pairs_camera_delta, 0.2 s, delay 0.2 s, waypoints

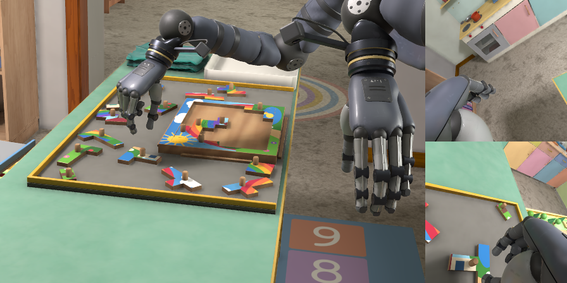R -149 -33 1473, -5 93 37, -70 23 -68, 16, tips 14 24 124, 15 68 125, 6 43 74, -10 40 66, -22 39 59. L 182 52 888, -5 93 37, -2 -37 93, 96, tips 15 12 123, 21 -106 124, 4 -106 125, -13 -107 122, -28 -104 102. Base. Camera 595, 5 -93 -37

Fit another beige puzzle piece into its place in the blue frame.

R: position x=-64 y=+22 z=-62 rotation rx=-0.7 ry=+16.0 rz=+6.5 grip=+1 thumb thumb_x=+0 thumb_y=+0 thumb_z=+0 index index_x=+0 index_y=+0 index_z=+1 middle middle_x=+0 middle_y=+1 middle_z=+0 ring ring_x=+0 ring_y=+0 ring_z=-1 little little_x=+0 little_y=+0 little_z=-1 | L: rotation rx=-0.1 ry=+0.3 rz=+0.1 | base forward=+0 left=+0 turn_left=+0.0
